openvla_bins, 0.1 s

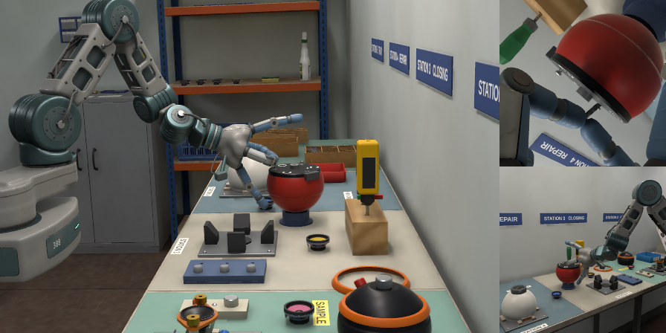R 77 -12 1611, 94 32 15, -9 -20 98, 1, tips 0 -9 127, 112 0 147, 0 11 127, -107 0 151. Base. Camera 467, -4 -98 -20

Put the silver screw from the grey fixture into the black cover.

129 128 128 128 128 128 0 128 128 128 128 128 128 128 128 128 128 128 128 128 128 128
